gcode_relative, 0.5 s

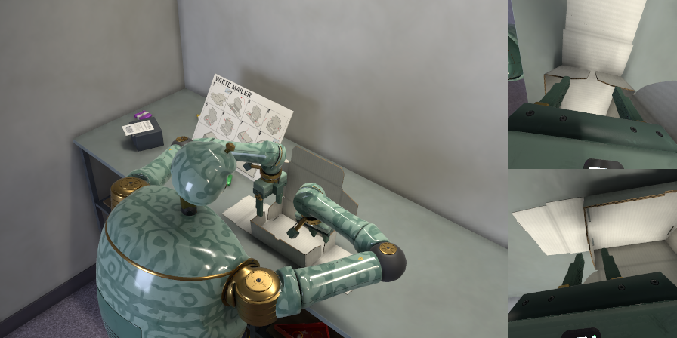R 511 -102 922, 37 3 -93, -11 99 -1, 33. L 521 118 903, -1 1 -100, 100 -2 -1, 79. Base. Camera -472 -782 2053, 57 56 -60, 70 -72 -1

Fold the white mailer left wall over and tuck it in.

T1 G91 G1 X3.4 Y-3.6 Z-1.4 A0.3 B-0.4 C-3.7 S32.7
T2 G91 G1 X0.0 Y0.0 Z0.0 A0.0 B0.0 C0.0 S79.6
